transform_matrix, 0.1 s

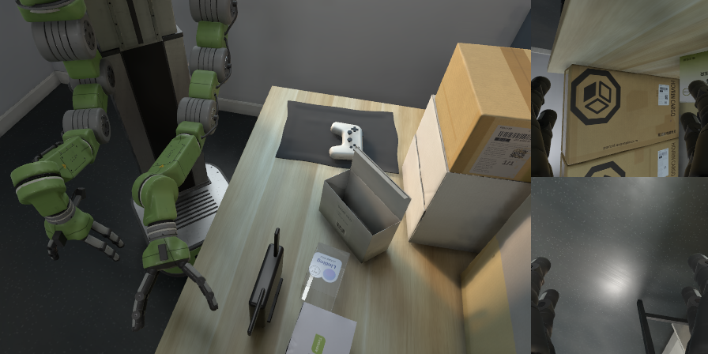R 445 -348 43, 0 1 -100, 52 85 1, 126, tips 18 -74 147, 18 74 147, -18 74 147, -18 -74 147. L 729 -215 105, 86 -23 -46, 25 97 0, 126, tips 18 74 147, 18 -74 147, -18 -74 147, -18 74 147. Camera 1058 -203 823, -58 34 -75, 50 87 0
right matrix: -0.854 0.521 0.000 0.445 0.521 0.854 0.006 -0.348 0.003 0.006 -1.000 0.043; gripper: 0.126; thumb: 0.018 -0.074 0.147; index: 0.018 0.074 0.147; middle: -0.018 0.074 0.147; ring: -0.018 -0.074 0.147
left matrix: -0.441 0.253 0.861 0.729 0.116 0.967 -0.225 -0.215 -0.890 0.000 -0.456 0.105; gripper: 0.126; thumb: 0.018 0.074 0.147; index: 0.018 -0.074 0.147; middle: -0.018 -0.074 0.147; ring: -0.018 0.074 0.147

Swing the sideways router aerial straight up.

right matrix: -0.854 0.520 -0.001 0.445 0.520 0.854 0.006 -0.348 0.004 0.004 -1.000 0.038
left matrix: -0.441 0.253 0.861 0.729 0.115 0.967 -0.225 -0.215 -0.890 0.000 -0.456 0.101
